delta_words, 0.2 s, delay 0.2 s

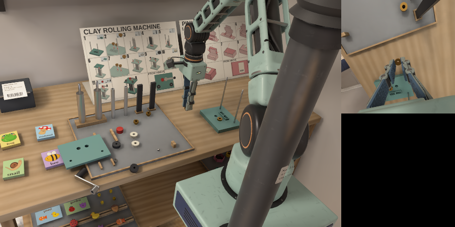R 123 627 974, 1 100 -3, -40 3 92, 17. Base. Camera 698, 5 57 82, 100 -9 0

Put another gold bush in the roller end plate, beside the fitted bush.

R right 85 up 15 away 9 tipnear 4 ccw 2 tipright 2 close 17 B500500500
